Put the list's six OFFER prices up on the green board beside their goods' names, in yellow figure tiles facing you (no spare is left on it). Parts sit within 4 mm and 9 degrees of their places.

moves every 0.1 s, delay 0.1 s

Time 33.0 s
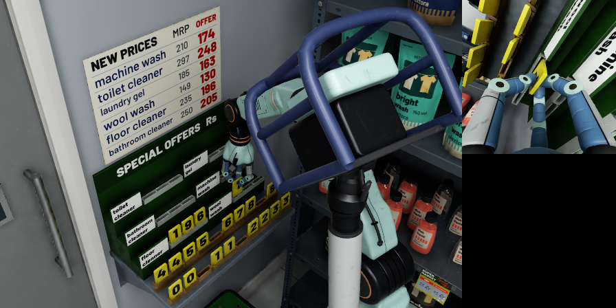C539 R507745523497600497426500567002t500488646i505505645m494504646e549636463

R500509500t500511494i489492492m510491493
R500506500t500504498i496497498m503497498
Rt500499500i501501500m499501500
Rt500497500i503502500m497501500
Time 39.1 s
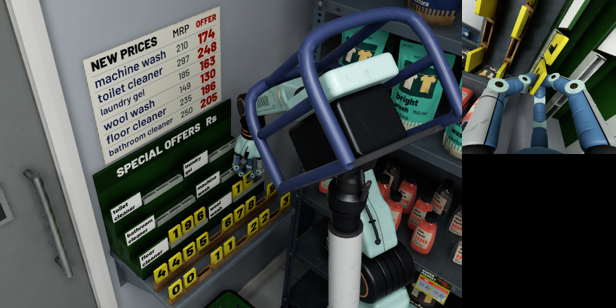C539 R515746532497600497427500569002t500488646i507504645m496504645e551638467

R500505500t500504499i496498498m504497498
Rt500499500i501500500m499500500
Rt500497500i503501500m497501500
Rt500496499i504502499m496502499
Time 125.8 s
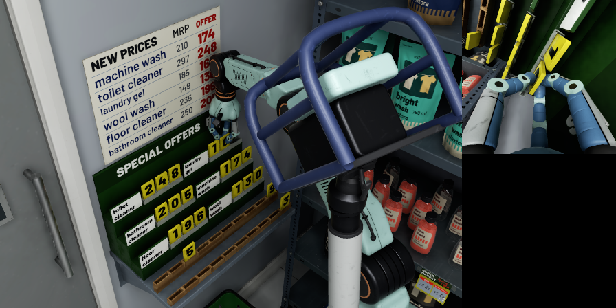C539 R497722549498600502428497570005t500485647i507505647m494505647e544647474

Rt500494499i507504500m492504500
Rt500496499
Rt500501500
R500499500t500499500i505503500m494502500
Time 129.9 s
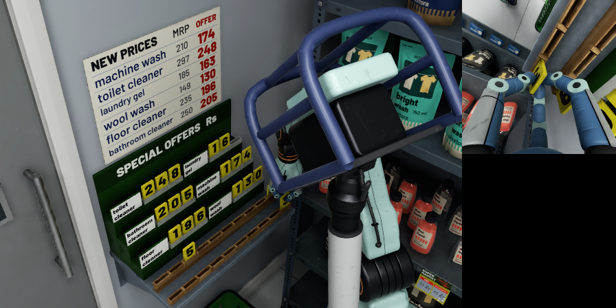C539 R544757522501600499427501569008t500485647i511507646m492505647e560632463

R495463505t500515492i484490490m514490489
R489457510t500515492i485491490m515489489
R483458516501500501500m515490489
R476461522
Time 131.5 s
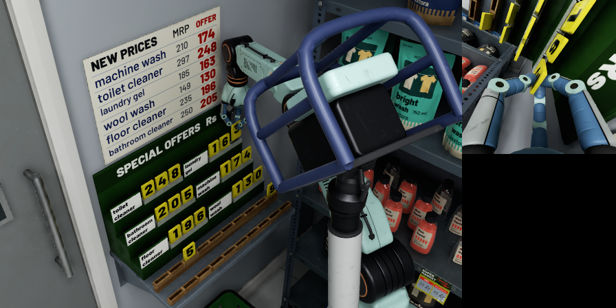C539 R506716557499600501428499569002t500488646i506505645m495505645e546650479

hold
R500501500500500501500
R500500500
hold
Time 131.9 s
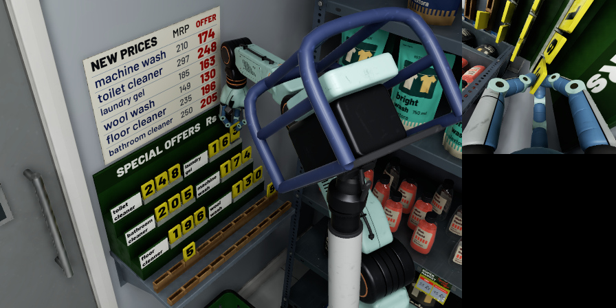C539 R505717557498600501428498569002t500488646i506505645m495505645e546650479

R501500500
R502502501499500501500
R502503501498500502500
R502506501498500502500
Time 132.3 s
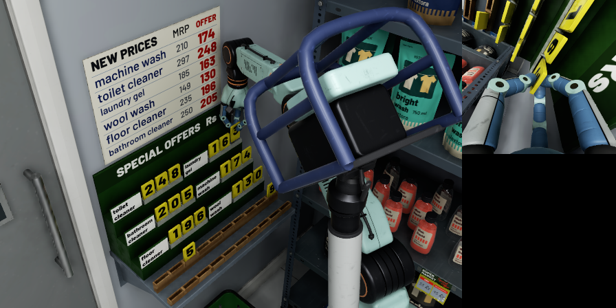C539 R505718558497600500428498569002t500488646i506505645m495505645e547650480

R501509500
R500510500
R500509500t500510495i489493493m511492492
R500506500t500504499i496498498m504497498
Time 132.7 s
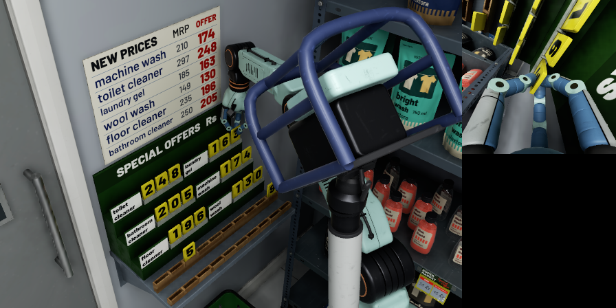C539 R506721558496600499428498569002t500488646i506505645m495505645e547651480

Rt500499500i501501500m499501500
Rt500497500i503502500m497502500
Rt500495500i504502500m496502500
Rm497501500
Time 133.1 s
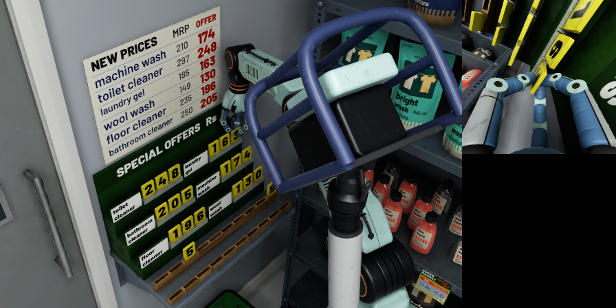C539 R506722558496600499428498569008t500485647i508507645m493507646e547651481

Rt500500499
hold
R500499500t500497500i505502500m493503500
R500493500i506502501
R501485499t500495500i507503501m492503500
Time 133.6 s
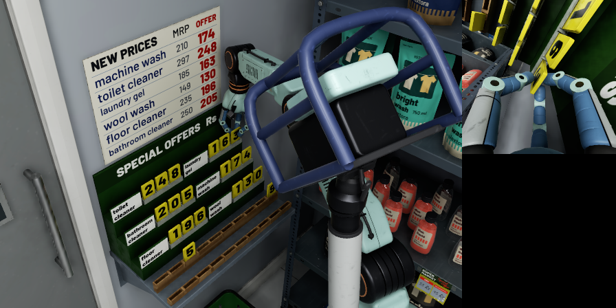C539 R506722558496600499428498569016t500482646i513508645m488508646e547651481

R504477494t500485500i515508501m484508501
R508473486500500499500t500483500i517509501m483509501
R515474474
R521477463500500499500t500494500i507504500
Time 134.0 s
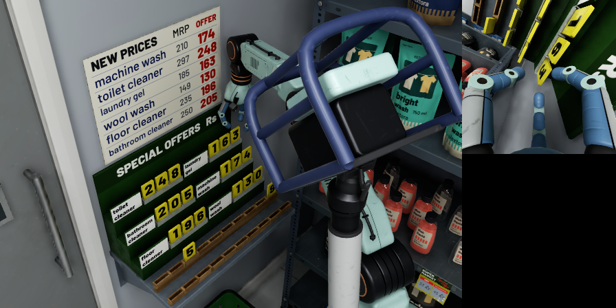C539 R508712554496600499428498569051t500466646i528516647m472517647e549647477

R525482457
R525487455499500498500
R525491456
R525493456
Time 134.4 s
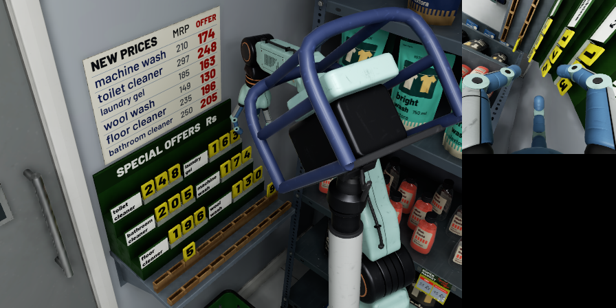C539 R519705535498600500428499569059t500462646i533519647m468519647e557631459

R527494454499500498500
R527495454
R525496456
R525497457499500498500
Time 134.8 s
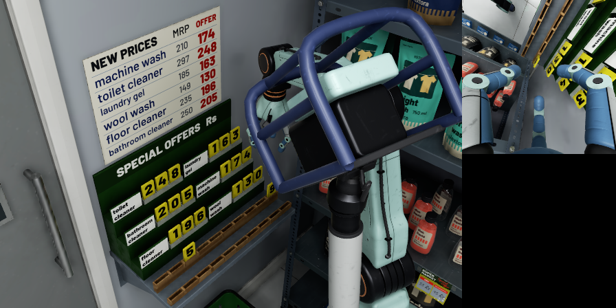C539 R531702515499600500428500569060t500462646i533519647m467519647e566622440

R521497464
R517498471
R512499480499500499500
R507500488
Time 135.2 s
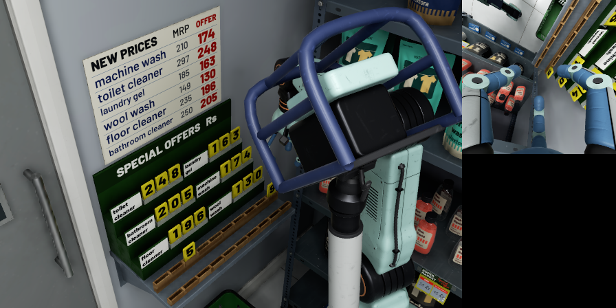C539 R540701500501600499428501569060t500462646i533519647m467519647e573619424

R503500495
hold
R500500500
hold
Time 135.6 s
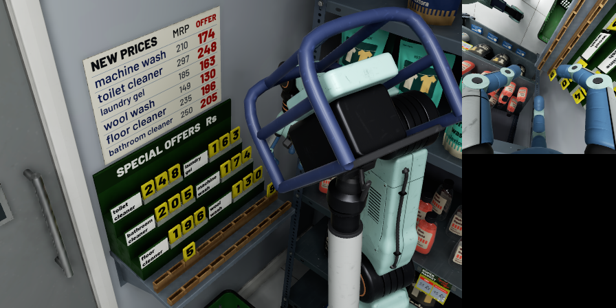C539 R541701498501600499428502569060t500462646i533519647m467519647e574618421

hold
hold
hold
hold
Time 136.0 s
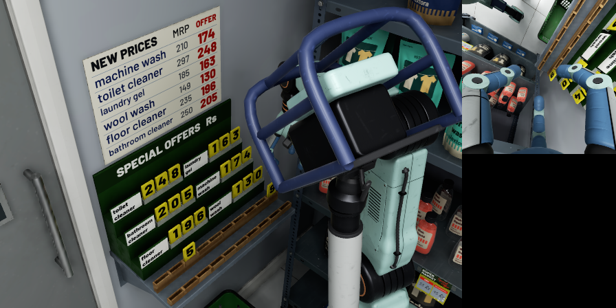C539 R541701498501600499428502569060t500462646i533519647m467519647e574618421

hold
hold
hold
hold
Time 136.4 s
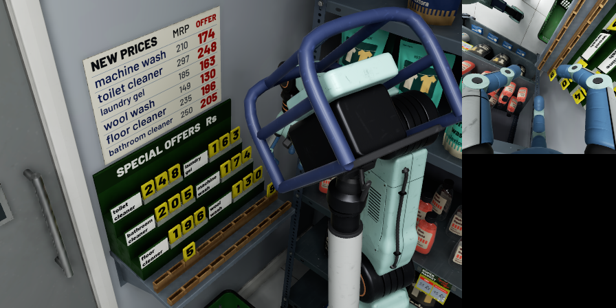C539 R541701498501600499428502569060t500462646i533519647m467519647e574618421

hold
hold
hold
hold
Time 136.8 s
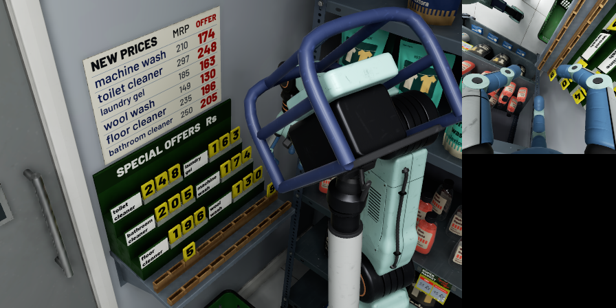C539 R541701498501600499428502569060t500462646i533519647m467519647e574618421

hold
hold
hold
hold
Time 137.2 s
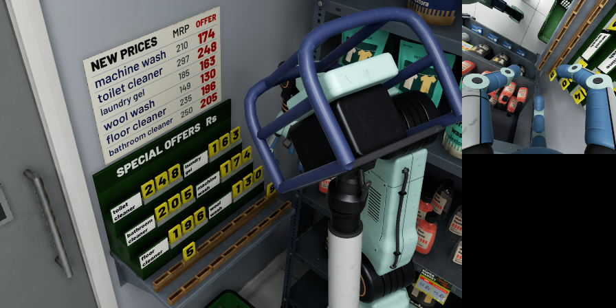C539 R541701498501600499428502569060t500462646i533519647m467519647e574618421

done
